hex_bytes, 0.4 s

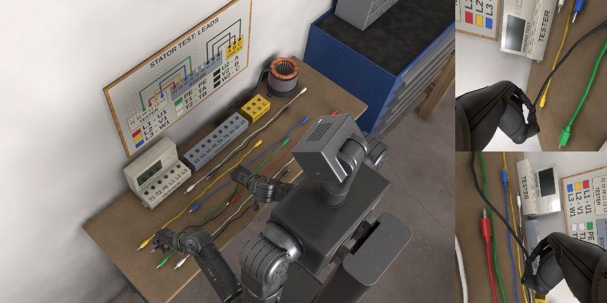R 58 1475 809, 11 80 59, -93 -13 35, 3, tips 15 27 91, 16 47 92, 5 38 53, -8 36 47, -18 35 42. L -226 1475 531, -53 81 -27, 59 12 -79, 2, tips 13 -29 90, 15 -48 92, 5 -38 53, -9 -37 47, -18 -35 43. Base. Camera 2383, 0 85 53, 100 -1 0

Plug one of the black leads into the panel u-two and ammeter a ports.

6037AE680697A5CA59FFF7FF7F17FF80180C8078008008008008008008008008009B07A5443A00AB86EDFFF800800800800800800800800800800800800800800800800800800
